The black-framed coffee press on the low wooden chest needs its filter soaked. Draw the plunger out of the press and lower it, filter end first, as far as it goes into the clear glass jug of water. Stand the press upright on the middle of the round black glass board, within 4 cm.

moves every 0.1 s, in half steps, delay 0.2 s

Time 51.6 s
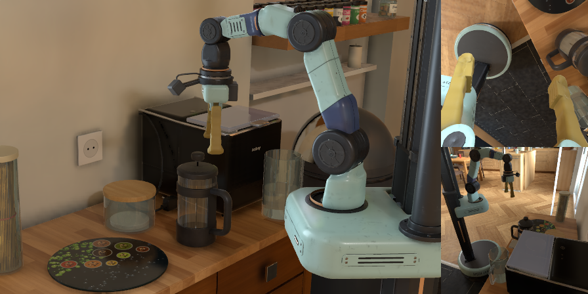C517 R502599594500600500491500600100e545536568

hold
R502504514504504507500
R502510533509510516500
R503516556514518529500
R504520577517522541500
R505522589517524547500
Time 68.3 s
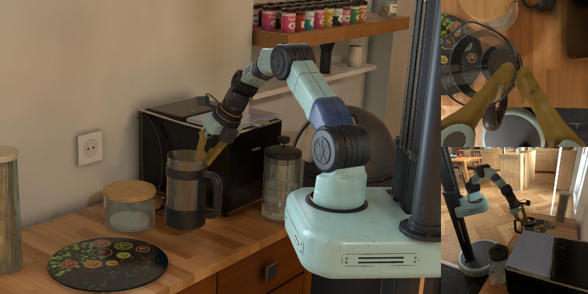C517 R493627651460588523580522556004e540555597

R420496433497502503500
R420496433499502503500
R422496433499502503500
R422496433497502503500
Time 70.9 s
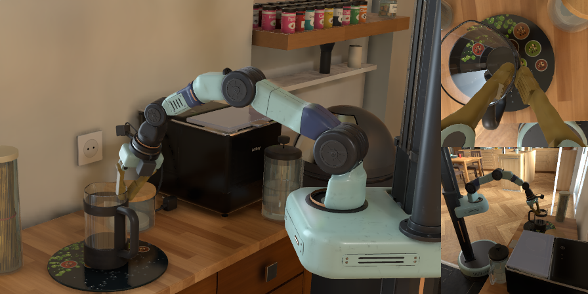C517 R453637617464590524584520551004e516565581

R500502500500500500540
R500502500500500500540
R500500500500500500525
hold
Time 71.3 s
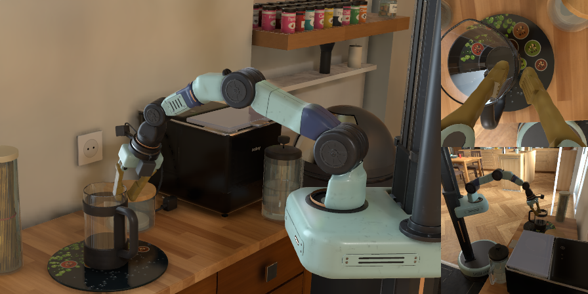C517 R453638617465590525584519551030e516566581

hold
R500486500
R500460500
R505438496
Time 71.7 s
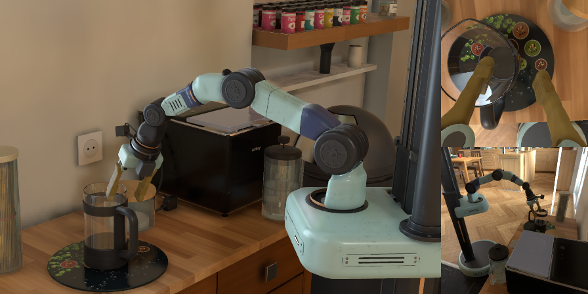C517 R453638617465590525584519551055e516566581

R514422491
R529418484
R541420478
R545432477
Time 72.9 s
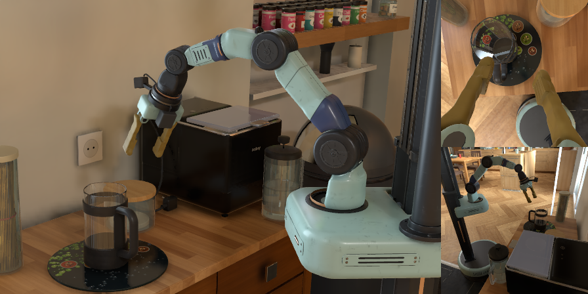C517 R464609611464590525584519551055e529546574

hold
hold
hold
hold
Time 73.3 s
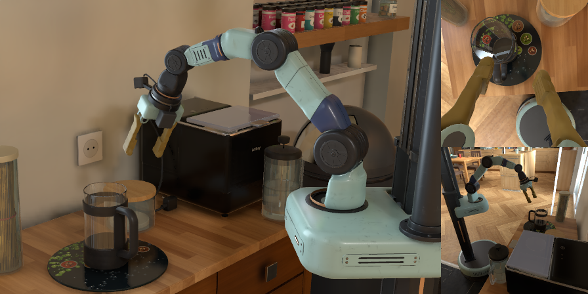C517 R464609611465590525584519551055e529546574

hold
hold
hold
hold
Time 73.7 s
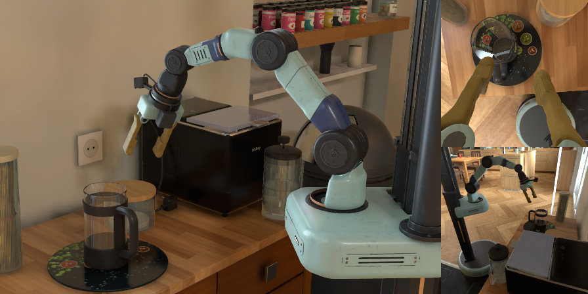C517 R464609611465590525584519551055e529546574

done
